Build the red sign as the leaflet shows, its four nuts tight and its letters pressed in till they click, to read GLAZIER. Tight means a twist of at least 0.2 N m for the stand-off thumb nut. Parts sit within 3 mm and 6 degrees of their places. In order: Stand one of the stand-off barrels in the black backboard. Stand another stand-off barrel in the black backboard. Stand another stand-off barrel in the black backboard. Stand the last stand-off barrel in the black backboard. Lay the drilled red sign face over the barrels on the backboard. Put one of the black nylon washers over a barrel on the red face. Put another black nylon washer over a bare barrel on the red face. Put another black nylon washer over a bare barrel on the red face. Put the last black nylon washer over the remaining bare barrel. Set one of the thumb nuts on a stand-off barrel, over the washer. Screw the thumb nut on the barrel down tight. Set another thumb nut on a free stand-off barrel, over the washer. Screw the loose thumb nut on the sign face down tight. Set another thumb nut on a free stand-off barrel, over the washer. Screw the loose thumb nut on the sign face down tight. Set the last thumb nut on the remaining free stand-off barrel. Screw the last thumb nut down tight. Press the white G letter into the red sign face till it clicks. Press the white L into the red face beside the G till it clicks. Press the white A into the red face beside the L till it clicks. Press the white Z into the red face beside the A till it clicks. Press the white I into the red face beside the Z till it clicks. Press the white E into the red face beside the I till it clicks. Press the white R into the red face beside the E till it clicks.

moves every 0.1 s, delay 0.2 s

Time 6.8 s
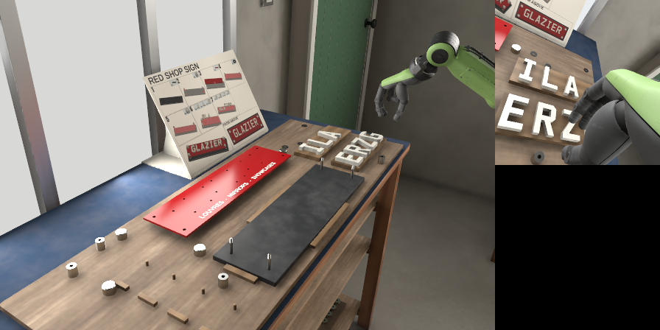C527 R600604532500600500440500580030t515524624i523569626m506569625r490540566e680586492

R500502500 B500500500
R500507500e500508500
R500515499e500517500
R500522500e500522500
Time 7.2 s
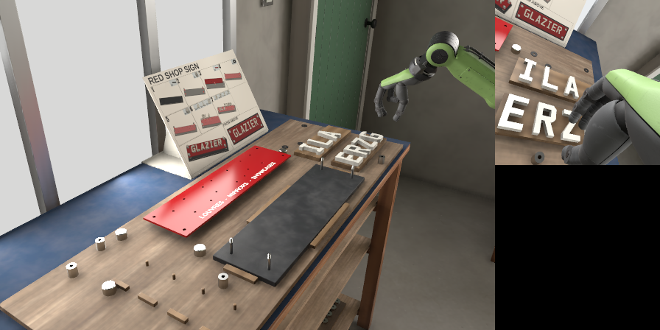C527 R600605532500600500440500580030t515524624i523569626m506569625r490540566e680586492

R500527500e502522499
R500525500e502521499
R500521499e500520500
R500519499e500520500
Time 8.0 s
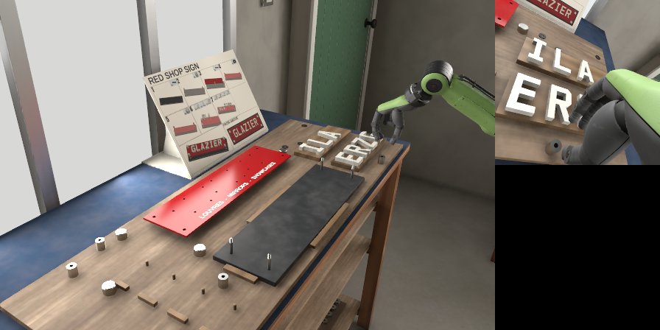C527 R600624532500600500440500580030t515524624i523569626m506569625r490540566e680606492

hold
hold
hold
hold
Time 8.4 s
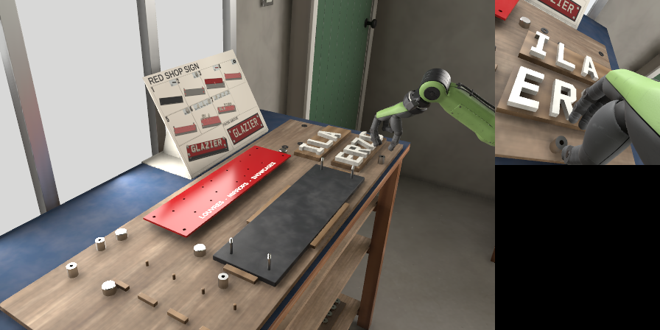C527 R600627532500600500440500580030t515524624i523569626m506569625r490540566e680609492

R500514500500499500500
R500526501500498500500
R501526500500498500500
R500519500500498500500
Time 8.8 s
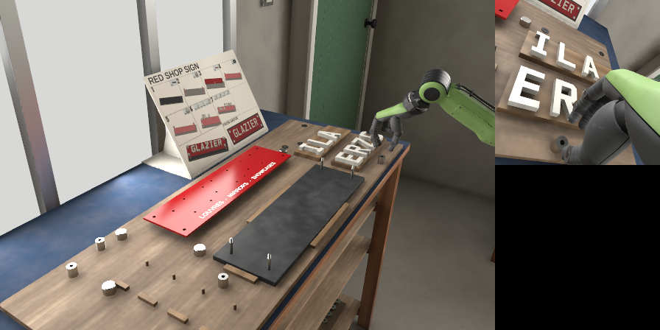C527 R600629532500600500439500579030t515524624i523569626m506569625r490540566e680610492

R500511500
hold
hold
hold
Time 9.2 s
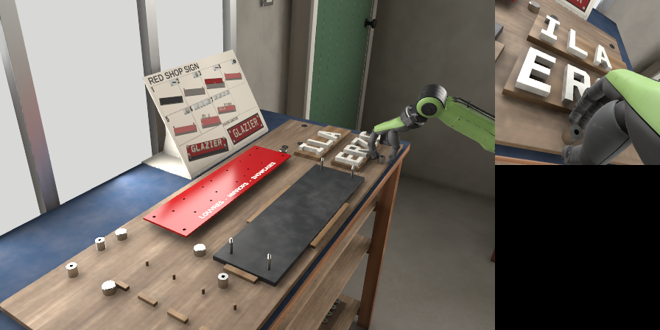C527 R600638533500600500437500578030t515524624i523569626m506569625r490540566e683611490

Rt500505500i500494500m500495500
hold
Ri500494500m500495500
Rt500504500i500494500m500495500
Ri500494500m500495500
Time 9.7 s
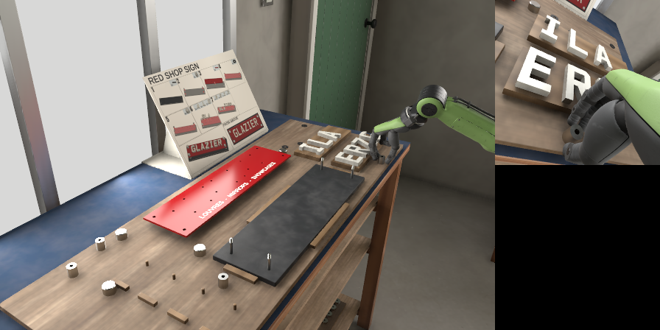C527 R600638533500600500437500578020t515529624i523563626m506564625r490540566e683611490

Rt500503501i500494500m500495500
Rt500499500i500498499m500495500
Rm500494500
Rt500504499i500497499m500499499
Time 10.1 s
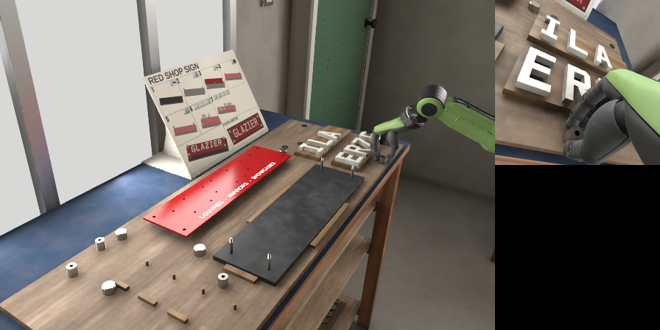C527 R600638533500600500437500578013t515530625i524558626m506559626r490540566e683611490

Rt501510498i499495499m500499498r500500499
Rt501513497i499494499m500499498r500500497
Rm500497499
Rt501509498r500500497
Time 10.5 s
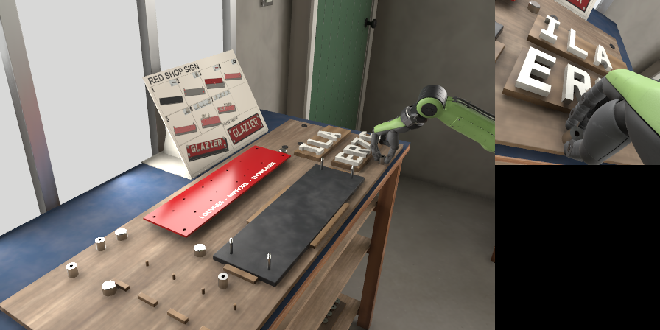C527 R600638533500600500437500578011t515531624i524557626m507558625r490540565e683611490

R500491500500501500500i499493498r500500497
R500475500500503500500m499496498
R495465505500504500500r500500497
R486464513500504500500
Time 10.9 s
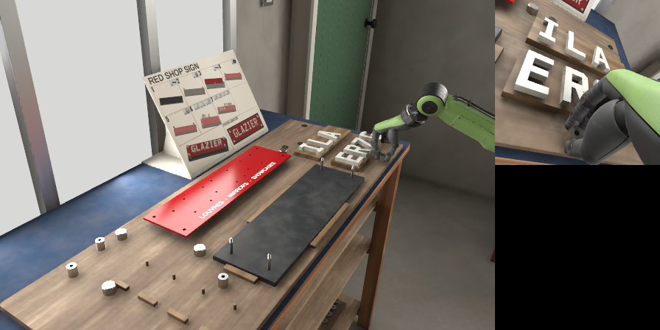C527 R600633533500600500439500579011t514532625i525557626m507558625r490541561e682610491

R476473523t502509498m500497499r500501497
R469488532
R465497536
R464500537t503511497i498493497r500501498
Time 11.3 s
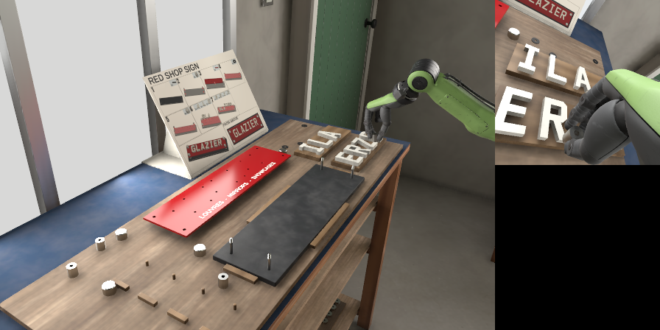C527 R593622540500600500442500581010t514532625i525557626m506557625r490541558e672605496

R465500537501498500500t503512497i498492497
R466500536501497500500t503513496m500496498r500501499
R473500529501497501500
R486500514r500501500
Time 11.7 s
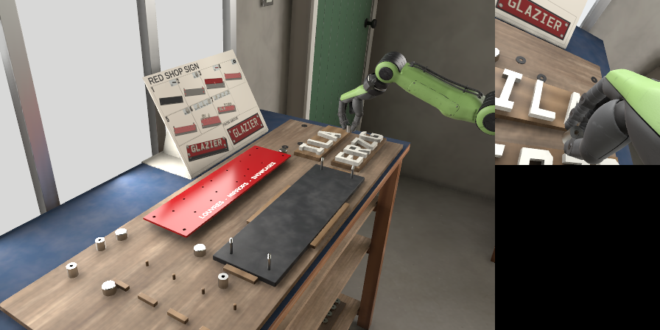C527 R575622558501600499440501580010t515532625i525557626m506557625r490542556e652587503

R497500504i497491497
Rt502510497i497492497m500497499
Rt502508498m500498499
hold
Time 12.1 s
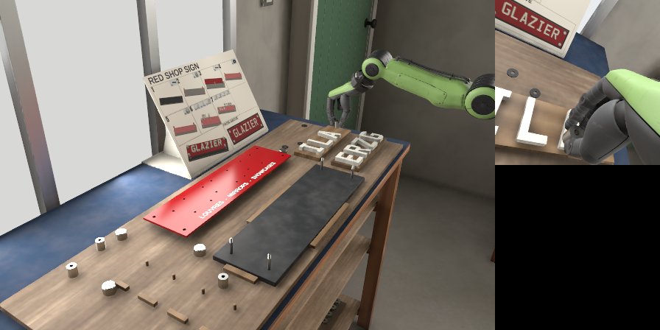C527 R572622562500600500439500579010t515532624i524557626m506557625r490543556e649582504

Ri499493497
Rm500499500 B496500508
B488500523
R500499497 B479499541
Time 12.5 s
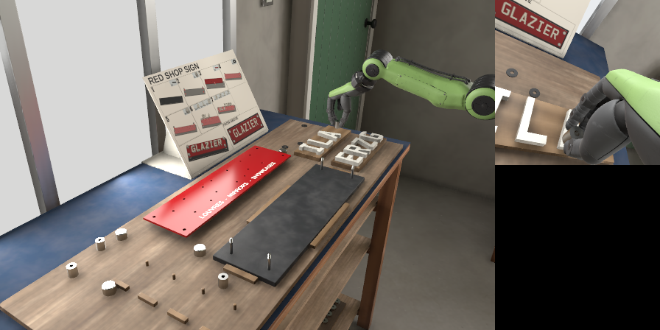C527 R571622561500600500438500578010t515532625i524557625m506557625r490543556e649583503

B472499554
R501498497 B469498559
R501499500 B470498558
B474499549
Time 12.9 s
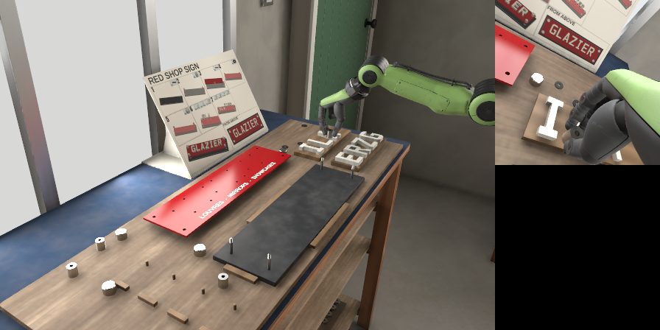C527 R560622535500600500427500568011t515532625i524557625m506557625r490543556e646583491

B481499534
R500501501 B491500518
R499501501
R498502502
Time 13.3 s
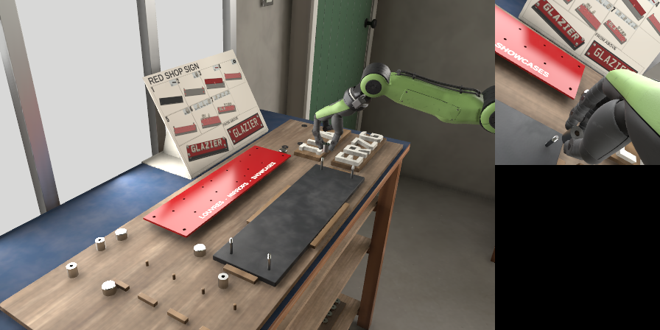C527 R555621516500600500419500559011t515532625i524557625m506557625r490543556e645583482

hold
hold
R501498499
hold
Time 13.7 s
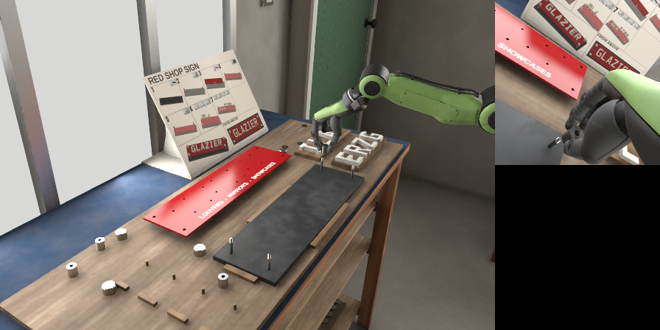C527 R555622517500600500420500559011t515532625i524557625m506557625r490543556e645583482

hold
hold
R499501499
R499503499500499500500
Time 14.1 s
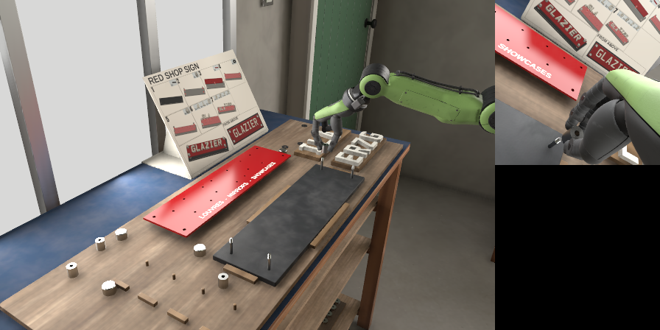C527 R554622517500600500420500559011t515532625i524557625m506557625r490543556e645583482

R498504498
R497504498500499500500
R497504499
R498504499500499500500
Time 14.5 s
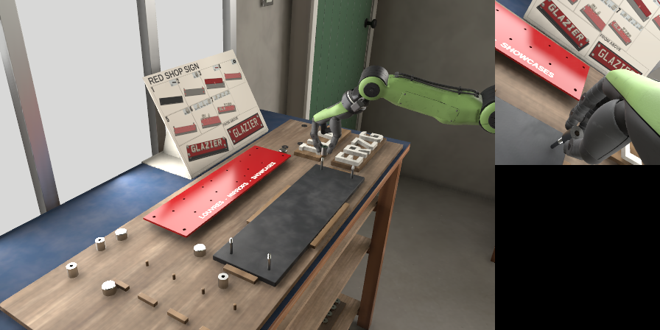C527 R554623516500600500419500558011t515532625i524557625m506557625r490543556e644582481

R499504499
R500504499
R500505500
R500505500
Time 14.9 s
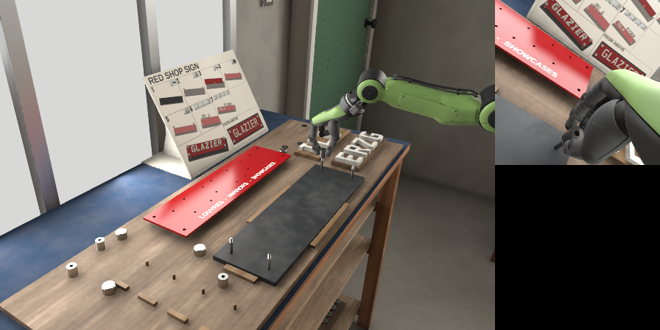C527 R553625516500600500418500558011t515532625i524557625m506557625r490543556e644582481

R500505500
R500505500
R500505500
R500505500
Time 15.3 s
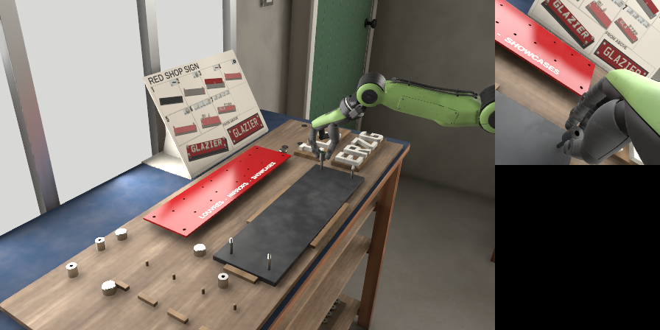C527 R553628516500600500418500558011t515532625i524557625m506557625r490543556e644582481

R500505500
R500505499
R500505499500499500500
R500505500
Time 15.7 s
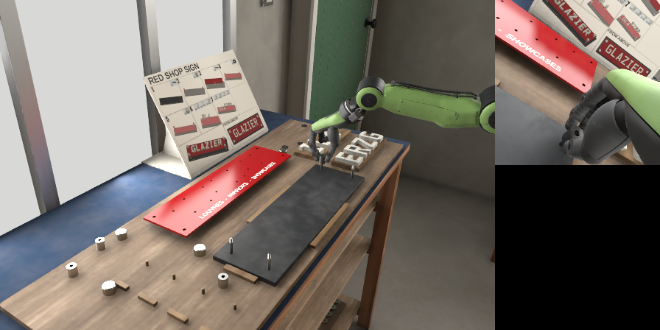C527 R553630516500600500418500557011t515532625i524557625m506557625r490543556e644582480

R500505500
R500505500
R500505500
R500505500
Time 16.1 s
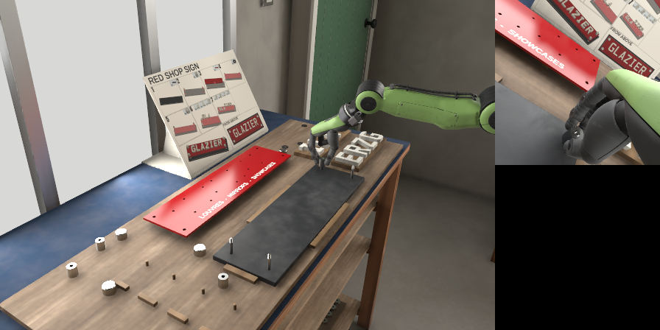C527 R553632516500600500418500557011t515532625i524557625m506557625r490543556e644582480

R500505500
R500505500
hold
hold
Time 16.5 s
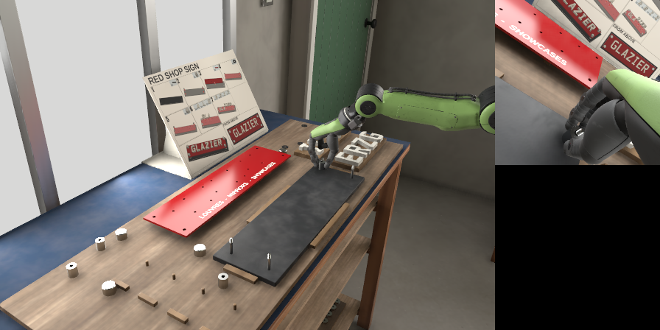C527 R553635516500600500418500557011t515532625i524557625m506557625r490543556e644582480

Rt501508498
Rt501504499i499497499m500499500
Rt500499500i500501500m500501500
Rt500498500i500502500m500502500
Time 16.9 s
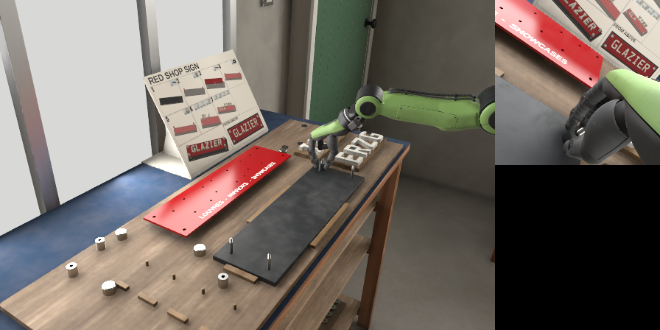C527 R553635516500600500418500557011t515531625i524557625m506557625r490543556e644582480

Rt500497500i500503500m500503500
Rt500496500i500504500m500504500
Rt500492500i500510500m500510500r500499503
Rt500496500r500498506
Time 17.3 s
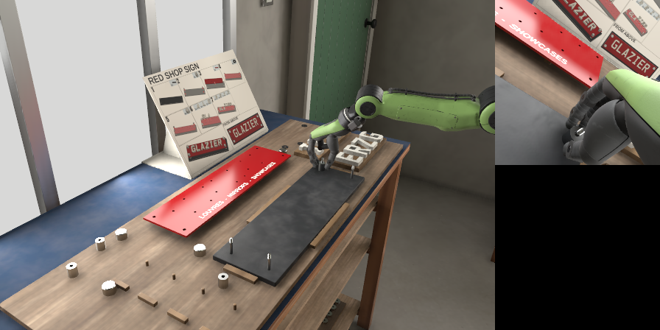C527 R553635516500600500418500557017t515528625i524560625m506560625r490543556e644582480

Rr500497507
Rr500498506
Rr500499504
R500493500
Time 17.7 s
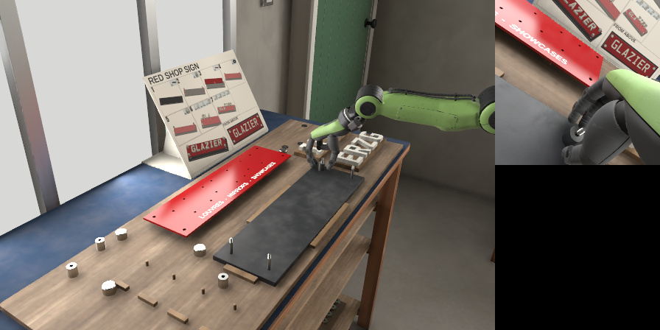C527 R553635516500600500418500557030t515524625i524569625m506569625r490540563e644582480

R500484499
R501474491500499500500r500500501
R502467479500497500500
R503475464500493500500
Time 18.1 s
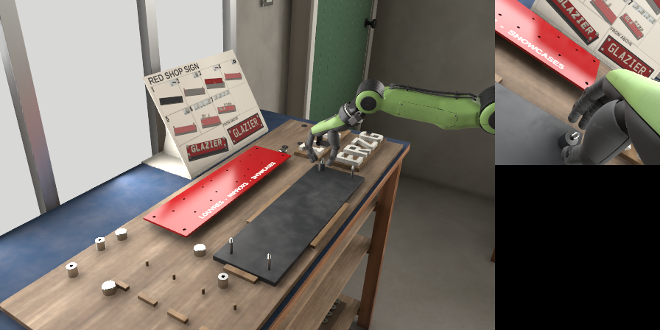C527 R553628515500600500417500556030t515524625i524569625m506569625r490540566e644583480

R503490453500490500500
R503500463500492499500
R501501483
hold
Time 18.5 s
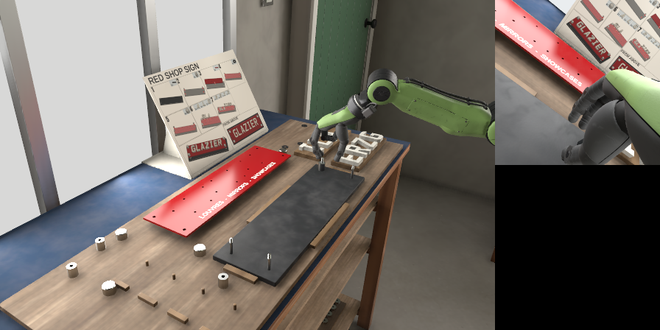C527 R554622499500600500411500547030t515524625i524569625m506569625r490540566e647590474

R499500499500500500500
hold
R499500499500500500500 B503500505
B510500516
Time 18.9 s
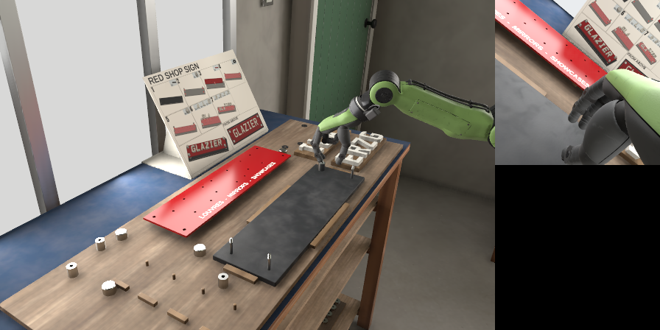C527 R554622498500600500411500546030t515524625i524569625m506569625r490540566e647590474

B518500531
R497502499 B525501545
R497501498 B532502557
B537502564
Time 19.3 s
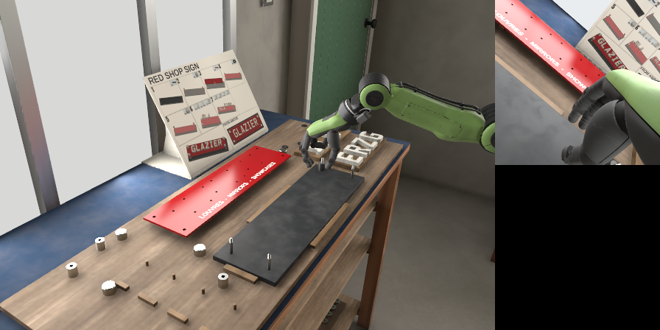C527 R543622487500600500408500540030t515524625i524569625m506569625r490540566e639590470

R499500499 B539502567
B540502569
B539502568
B536502564
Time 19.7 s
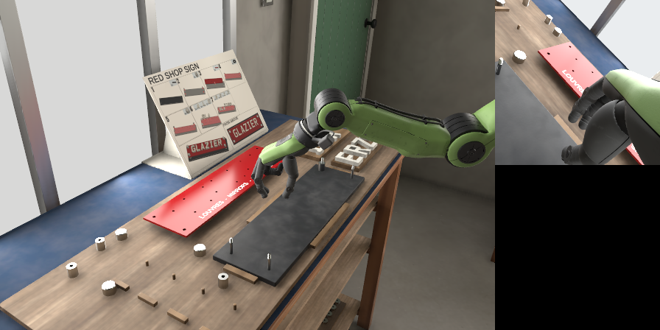C527 R513622450500600500402500521030t515524625i524569625m506569625r490540566e612590454

B531502555
B524501542
B516501528
R502498502 B508501514
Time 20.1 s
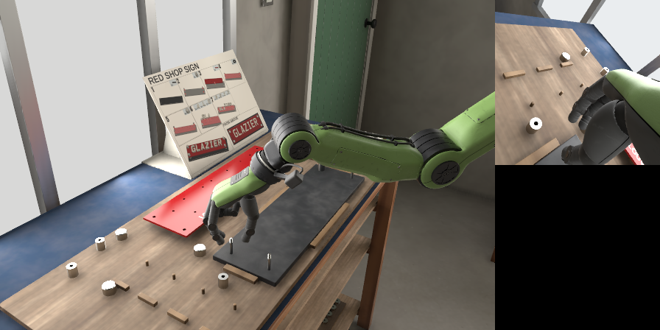C527 R493622411500600500400500502030t515524625i524569625m506569625r490540566e589590432

R502499502
hold
R501499500
hold
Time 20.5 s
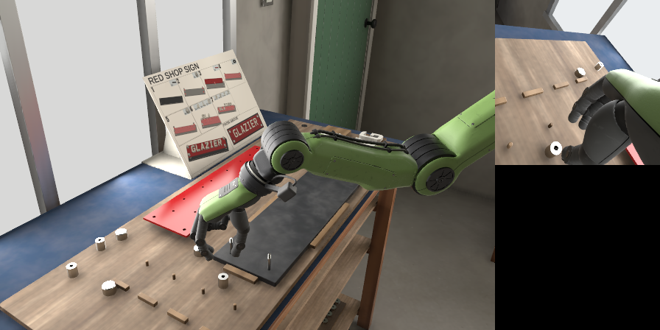C527 R490622404500600500400500499030t515524625i524569625m506569625r490540566e583590426

hold
hold
hold
R500519500 B500500500
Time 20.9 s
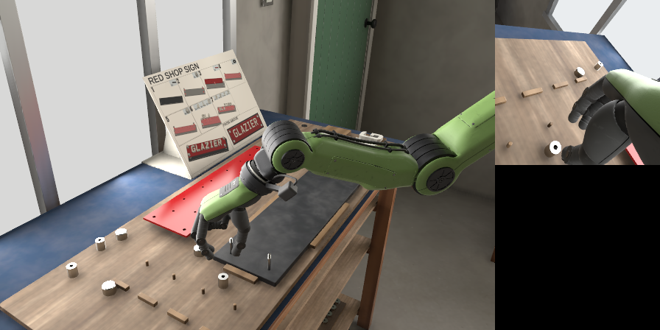C527 R490622404500600500400500499030t515524625i524569625m506569625r490540566e583590426

R500537501500499500500
R500540501
R499529500500499500500
R500516500
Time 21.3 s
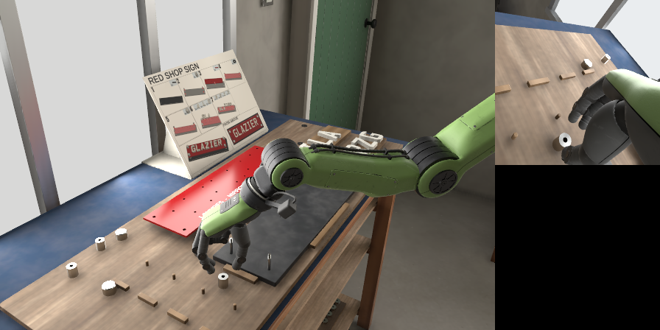C527 R490634404500600500400500498030t515524625i524569625m506569625r490540566e585592426

hold
R501500500
hold
Rt500506500i499495500m500495500
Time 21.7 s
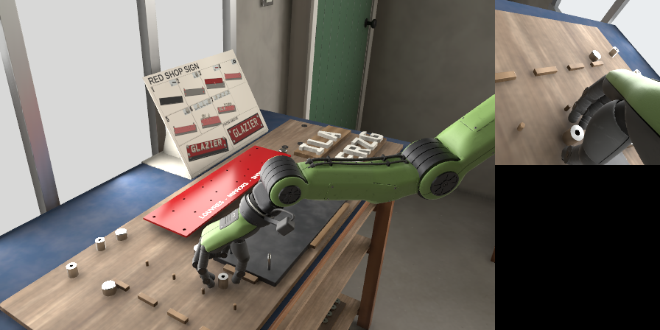C527 R490638404500600500400500497030t515524625i524569625m506569625r490540566e585592426

hold
Rt500506500i500494500m500495500
Rt500505500i500494500m500494500
Rt500505500i500494500m500495500
Rt500506500i500494500m500494500
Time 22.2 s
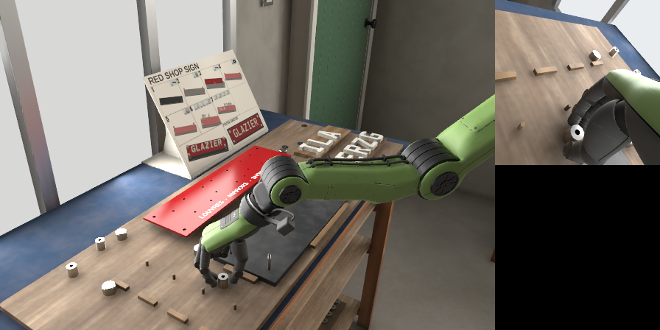C527 R490638404500600500400500497018t515530625i524563626m506564626r490540566e585592426

Rt500501500i500499500m500494500
Rt501504499i500497499m500498499
Rt501509497i499496498m500498498r500500499
Rt501512496i499495498m500498497r500500497
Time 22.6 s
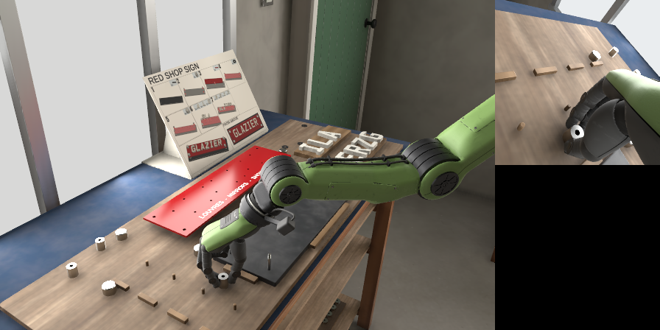C527 R490638404500600500400500497012t515532625i524560626m507558626r490540566e585592426

Rt501510497m500496498
R500497500r500500497
R500486500i499494498r500500497
R501473500500501500500m499495498
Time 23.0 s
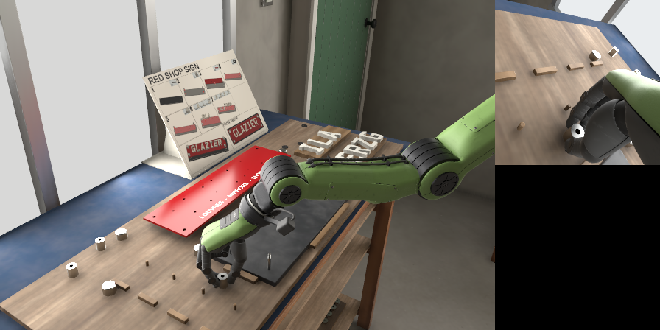C527 R490638404500600500400500497011t515534624i524559626m507560625r490540564e585592426

R507466502500502500500r500500497
R515466505500503500500
R527480509500504500500t501510497r500501497
R536495513500504500500t501511497i498494498
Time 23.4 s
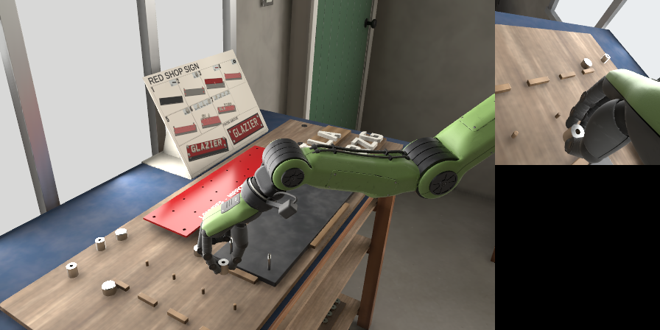C527 R491628404500600500400500499010t515534624i524559625m506559625r490540560e585592427

R541503515500505500500t502512496i498493498m500495498r500501498
R539504514500504499500r500501498
R525503508500503499500
Rt501511497r500501499
